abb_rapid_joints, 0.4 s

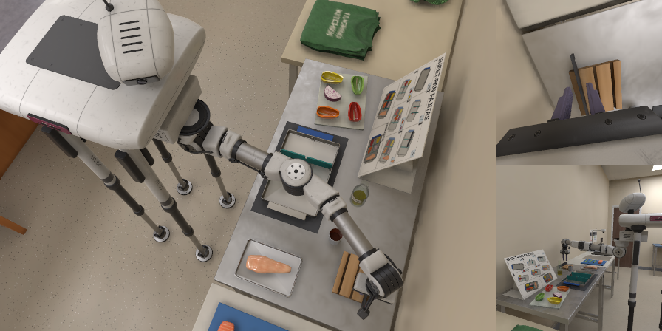R joints 2 94 94 37 84 91 51, 900 -244 82, 0 0 -100, -100 0 0, 27. Torso joints 651. Base. Camera 722 -508 1361, -23 38 -90, 93 37 -8
MoveAbsJ [1.6,94.3,94.0,37.3,83.9,91.1,51.1], vmax, fine, tool0;
g_MoveTo 27.0;
Set_torso [650.9];
Set_base [0.0,0.0,0.0];

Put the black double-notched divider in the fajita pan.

MoveAbsJ [1.0,93.3,94.3,38.2,84.3,89.6,50.5], vmax, fine, tool0;
Set_base [0.0,0.2,0.0];
